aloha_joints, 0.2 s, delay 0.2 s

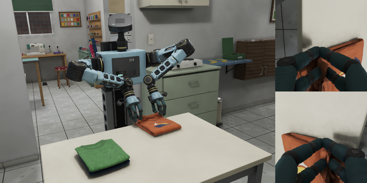R joints 97 33 -117 133 41 -77 -73, 419 -68 48, 59 6 -81, -80 -8 -59, 0, tips 19 -2 131, 19 7 133, -19 18 129, -19 2 129. L joints 114 23 -133 138 -134 72 131, 394 104 39, 59 5 -81, 81 7 59, 0, tips 18 2 131, 19 -7 132, -19 -5 128, -19 11 130. Torso joints 633. Base. Camera 1503 -558 548, -87 40 -27, 42 90 -4
[1.989, 0.404, -2.321, 2.411, -2.333, 1.264, 2.289, 0.00, 0.018, 0.002, 0.131, 0.019, -0.007, 0.132, -0.019, -0.005, 0.128, -0.019, 0.011, 0.130, 1.700, 0.570, -2.039, 2.323, 0.721, -1.337, -1.272, 0.00, 0.019, -0.002, 0.131, 0.019, 0.007, 0.133, -0.019, 0.018, 0.129, -0.019, 0.002, 0.129, 0.633, 0.000, 0.000, 0.000]

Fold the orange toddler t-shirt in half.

[1.964, 0.381, -2.338, 2.426, -2.403, 1.313, 2.349, 0.00, 0.018, -0.025, 0.112, 0.019, 0.034, 0.099, -0.019, 0.027, 0.105, -0.019, -0.024, 0.105, 1.684, 0.558, -2.067, 2.351, 0.638, -1.376, -1.221, 0.00, 0.019, 0.026, 0.111, 0.019, -0.034, 0.099, -0.019, -0.016, 0.110, -0.019, 0.033, 0.102, 0.632, 0.000, 0.000, 0.000]
